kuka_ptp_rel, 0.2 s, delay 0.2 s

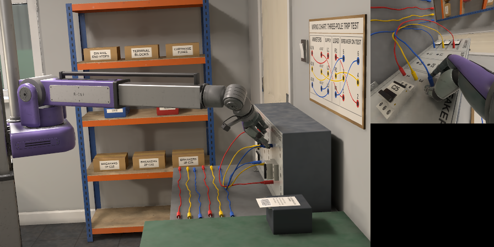R joints 43 89 285 43 -77 -140, 739 -477 995, 57 -29 -77, 26 95 -17, 9, tips 15 28 122, 15 69 123, 7 35 83, -8 31 73, -18 31 66. Torso joints 697. Base. Camera -71 -1974 1391, 32 93 -18, 94 -34 -5

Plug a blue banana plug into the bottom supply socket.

PTP_REL {A1 0.42, A2 0.86, A3 -38.6, A4 -0.72, A5 3.30, A6 4.69}
GRIP(8.5)
SET_ring({ring_x 0.0, ring_y -0.6, ring_z 1.2})
